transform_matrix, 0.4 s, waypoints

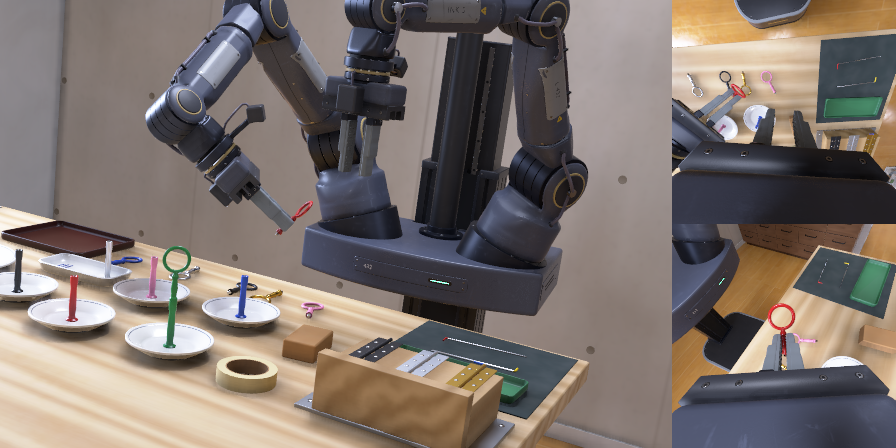R 500 -117 927, -34 70 -63, 90 44 0, 6. L 517 -8 1032, 1 0 -100, 26 97 0, 25. Camera 1753 424 1223, -92 -34 -21, -36 92 12
right matrix: -0.279 0.897 -0.343 0.500 0.564 0.442 0.697 -0.117 0.777 0.001 -0.630 0.927; gripper: 0.006
left matrix: -0.965 0.261 0.006 0.517 0.261 0.965 -0.001 -0.008 -0.006 0.000 -1.000 1.032; gripper: 0.025

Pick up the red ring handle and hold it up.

right matrix: -0.040 0.995 -0.090 0.508 0.313 0.098 0.945 -0.061 0.949 0.009 -0.316 0.933; gripper: 0.000
left matrix: -0.965 0.261 0.005 0.517 0.261 0.965 -0.001 -0.008 -0.005 0.000 -1.000 1.032
